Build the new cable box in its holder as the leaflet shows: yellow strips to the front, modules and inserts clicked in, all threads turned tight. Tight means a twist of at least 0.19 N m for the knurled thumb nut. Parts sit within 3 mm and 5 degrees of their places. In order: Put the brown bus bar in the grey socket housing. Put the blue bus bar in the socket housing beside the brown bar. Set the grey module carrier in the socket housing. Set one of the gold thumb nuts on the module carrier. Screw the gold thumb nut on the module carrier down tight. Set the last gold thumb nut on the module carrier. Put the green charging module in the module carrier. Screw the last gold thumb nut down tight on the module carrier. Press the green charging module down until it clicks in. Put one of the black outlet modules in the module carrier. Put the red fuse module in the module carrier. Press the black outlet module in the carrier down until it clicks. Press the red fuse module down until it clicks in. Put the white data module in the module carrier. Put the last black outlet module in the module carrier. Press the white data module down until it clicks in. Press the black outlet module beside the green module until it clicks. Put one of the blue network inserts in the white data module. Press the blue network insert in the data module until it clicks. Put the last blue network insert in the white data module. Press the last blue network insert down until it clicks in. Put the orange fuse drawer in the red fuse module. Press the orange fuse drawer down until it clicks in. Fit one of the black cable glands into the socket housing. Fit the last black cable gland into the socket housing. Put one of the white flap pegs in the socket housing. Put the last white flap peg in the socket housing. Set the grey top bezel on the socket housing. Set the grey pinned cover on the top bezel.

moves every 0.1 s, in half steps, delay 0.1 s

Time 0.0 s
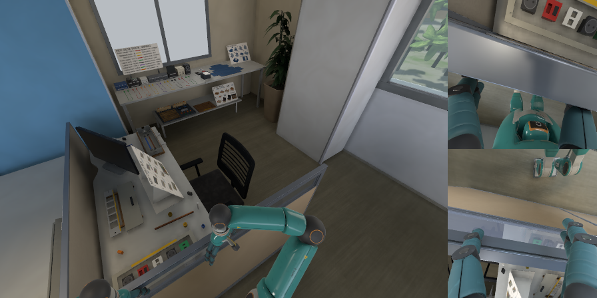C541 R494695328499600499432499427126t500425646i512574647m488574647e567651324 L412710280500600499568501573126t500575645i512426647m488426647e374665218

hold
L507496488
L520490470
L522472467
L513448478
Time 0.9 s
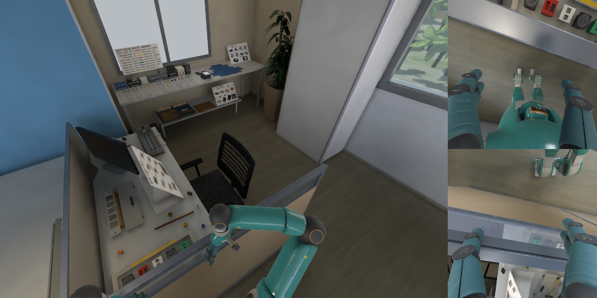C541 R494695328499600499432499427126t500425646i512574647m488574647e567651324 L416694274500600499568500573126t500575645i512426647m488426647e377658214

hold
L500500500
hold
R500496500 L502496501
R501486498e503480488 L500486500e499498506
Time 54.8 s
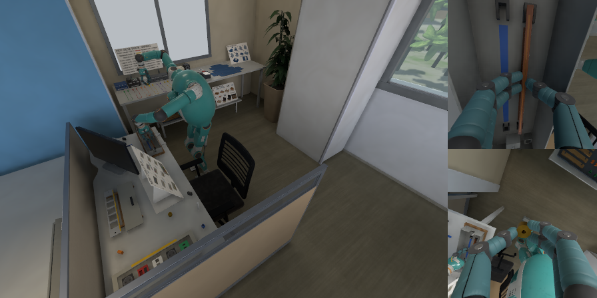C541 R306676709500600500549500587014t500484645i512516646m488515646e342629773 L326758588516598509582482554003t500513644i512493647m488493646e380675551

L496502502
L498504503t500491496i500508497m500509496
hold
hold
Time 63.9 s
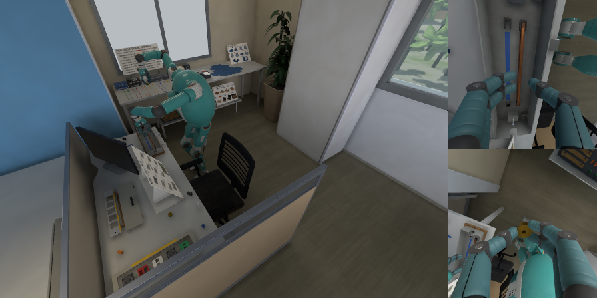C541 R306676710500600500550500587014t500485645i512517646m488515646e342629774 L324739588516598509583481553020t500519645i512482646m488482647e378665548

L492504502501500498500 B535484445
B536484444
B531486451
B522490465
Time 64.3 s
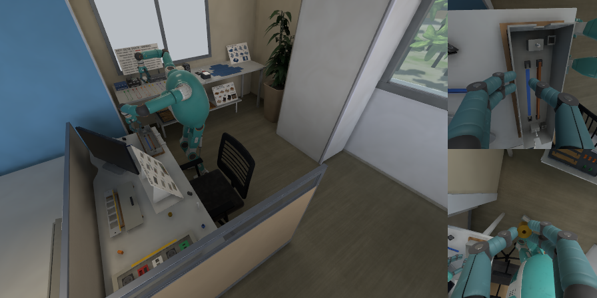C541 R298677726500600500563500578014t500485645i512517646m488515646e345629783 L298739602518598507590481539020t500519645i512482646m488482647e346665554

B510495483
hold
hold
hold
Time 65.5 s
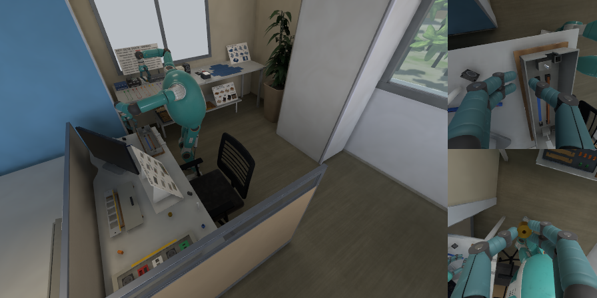C541 R297676733500600500568500574014t500485645i512517646m488515646e347629787 L288739609518598506592481533020t500519645i512482646m488482647e333665558

L493500484503450502500
L491502480504440500500
L489502479504436500500
L490500478504434500500
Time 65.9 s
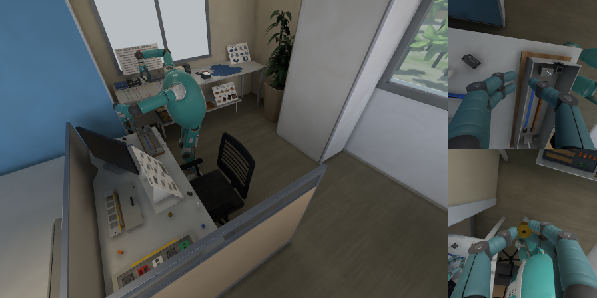C541 R297676733500600500568500574014t500485645i512517646m488515646e347629787 L286739606514598513575480563020t500519645i512482646m488482647e336666554

L492500479504436500500
L492502479504436500500
L490500478503436499500
L492500479504436498500
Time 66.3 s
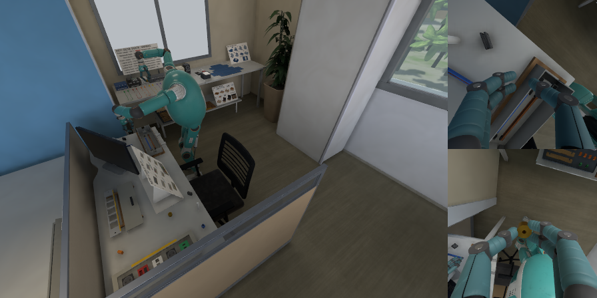C541 R297676733500600500568500574014t500485645i512517646m488515646e347629787 L284739602506598521536478591020t500519645i512482646m488482647e341667548

L492500479505436499500
L492500479505434499500
L492500479507436497500
L492500479505436496500e515492483
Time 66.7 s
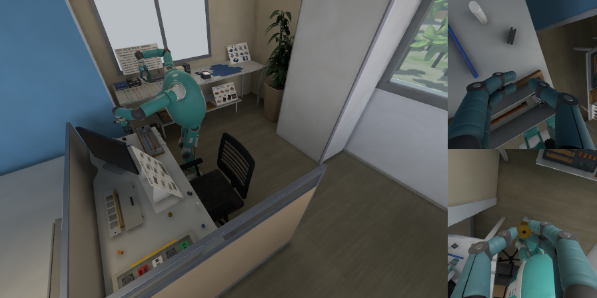C541 R297676733500600500568500574014t500485645i512517646m488515646e347629787 L281739597496597525488475596020t500519645i512482646m488482647e345667543

L492500479505436496500e513488487
L491500480505436496500
L491500480505436496500
L491502480505436496500
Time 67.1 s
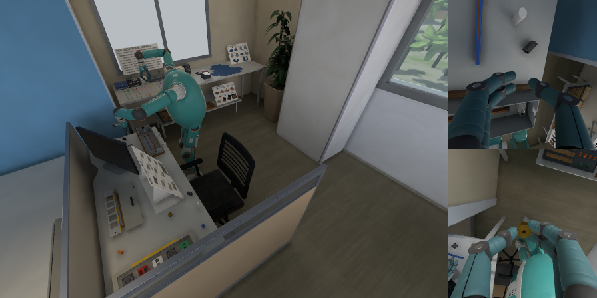C541 R297676733500600500568500574014t500485645i512517646m488515646e347629787 L279739592487596524443473577020t500519645i512482646m488482647e349665540

L491500480507436497500
L491500480508436495500
L492500479506436494500
L489500479506436494500
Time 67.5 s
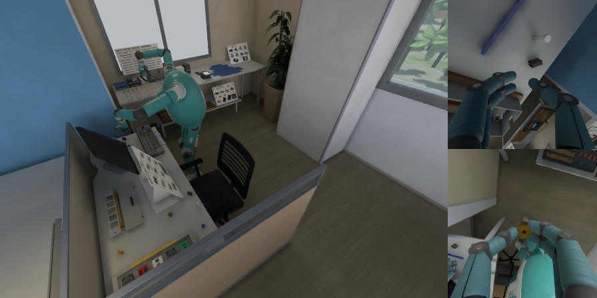C541 R297676733500600500568500574014t500485645i512517646m488515646e347629787 L277739588479596520412473539020t500519645i512482646m488482647e350665538

L490500482507436492500
L491500480507436492500
L491498480507436492500
L489498479507436492500e491494507
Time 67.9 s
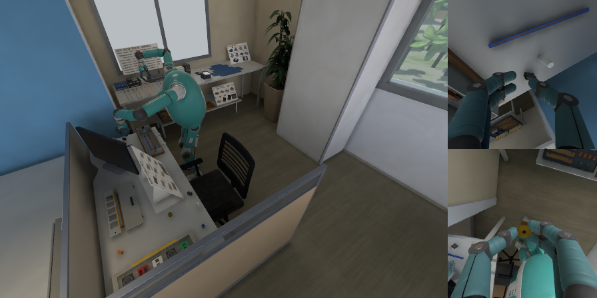C541 R297676733500600500568500574014t500485645i512517646m488515646e347629787 L275740583477596513403478492020t500519645i512482646m488482647e350665538

L489500479507436492500e488494509
L491500480507436492500
L491502480506436490500
L488500481506436490500
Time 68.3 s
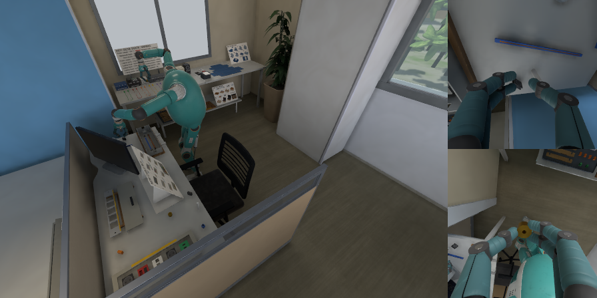C541 R297676733500600500568500574014t500485645i512517646m488515646e347629787 L272740579478597507417485446020t500519645i512482646m488482647e349664540

L488500481508436491500
L489500479508436491500
L489500479508436491500
L489500479506438490500
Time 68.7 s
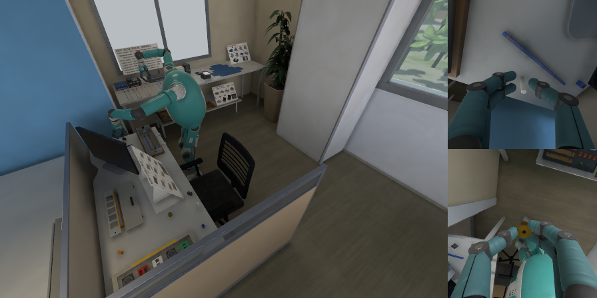C541 R297676733500600500568500574014t500485645i512517646m488515646e347629787 L270740574484599503452495412020t500519645i512482646m488482647e346665543

L489500479507436488500
L489500479509438489500
L490502478509438489500
L491508476507440488500
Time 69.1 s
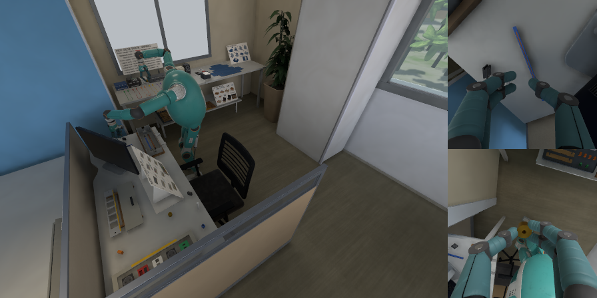C541 R297676733500600500568500574014t500485645i512517646m488515646e347629787 L267740570492600502499502400020t500519645i512482646m488482647e342666546

L493526484505454491500
L495546492503472495500
L498548496502488497500
L500536500
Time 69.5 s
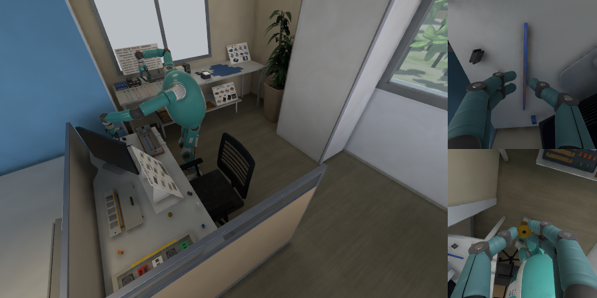C541 R297676733500600500568500574014t500485645i512517646m488515646e347629787 L266745566498600505534505406020t500519645i512482646m488482647e339670551

L500520500
L500506500499500502500
hold
hold
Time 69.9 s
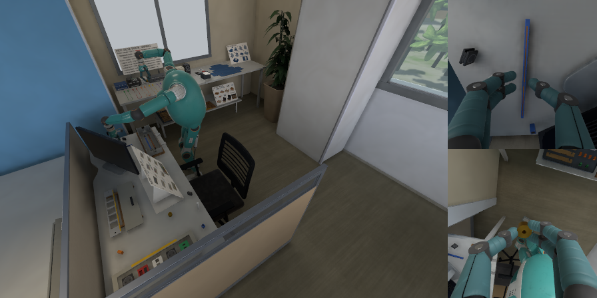C541 R297676733500600500568500574014t500485645i512517646m488515646e347629787 L266750566498600505535506407020t500519645i512482646m488482647e338673553

hold
Rt500510496i500490497m500491497
hold
hold
L499526497500498500500
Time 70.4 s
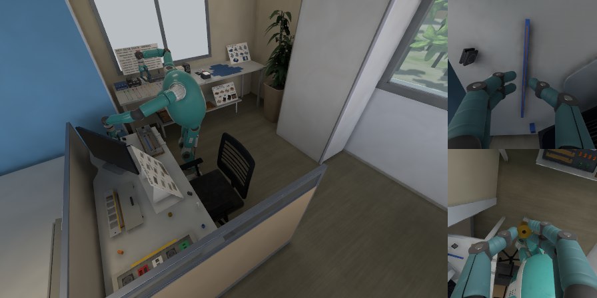C541 R297676733500600500568500574014t500485645i512517646m488515646e347629787 L266750566498600505535505407020t500519645i512482646m488482647e338673553

L500552496
L502554497498498499500
L498538499
L499520502
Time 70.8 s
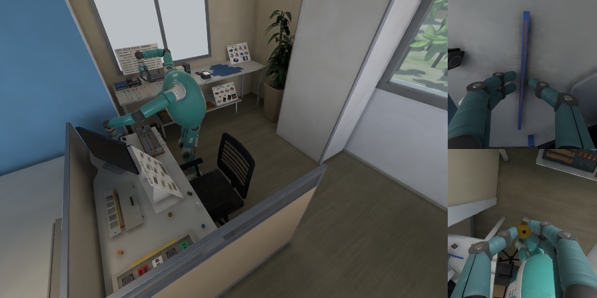C541 R297676733500600500568500574014t500485645i512517646m488515646e347629787 L266759565498600504537505407020t500519645i512482646m488482647e338677556

hold
Lt500501500
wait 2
L503506499t500501501
L503508499
hold
L502508501t500502501
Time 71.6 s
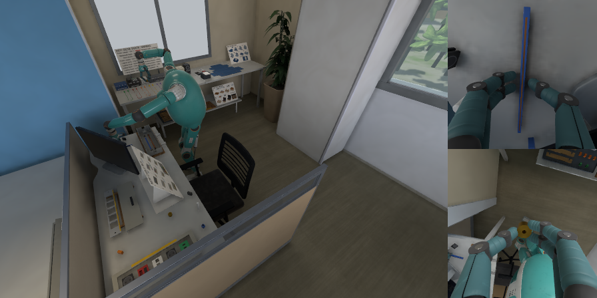C541 R297676733500600500568500574014t500485645i512517646m488515646e347629787 L265760565498600504537504407019t500518645i512482646m488482647e337679557

hold
Lt500503502
Lt500498501i500504500m500504500
Lt500497501i500505500m500505500
Lt500496500m500505500
Lt500495500i500505500m500505500
